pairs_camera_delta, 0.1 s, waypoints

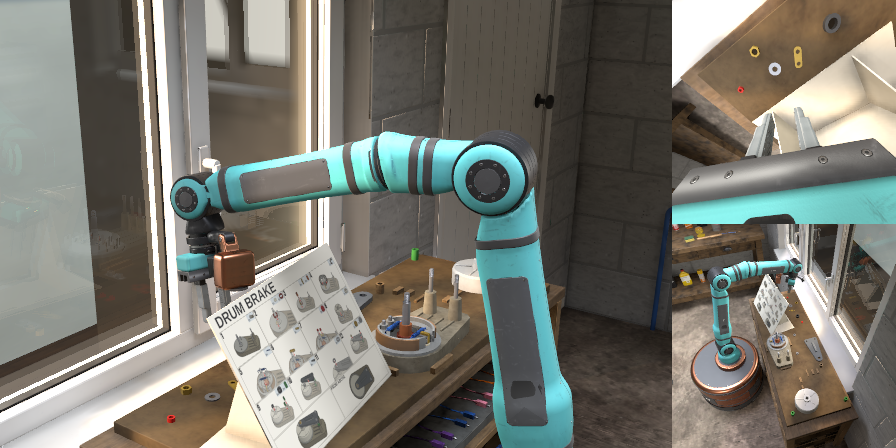R -223 168 1605, 13 98 13, 80 -18 57, 29. Base. Camera 1564, 1 -95 -31

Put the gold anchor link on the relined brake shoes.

position x=+19 y=+77 z=+56 rotation rx=-6.8 ry=+3.3 rz=-4.1 | base forward=+0 left=+1 turn_left=+0.0
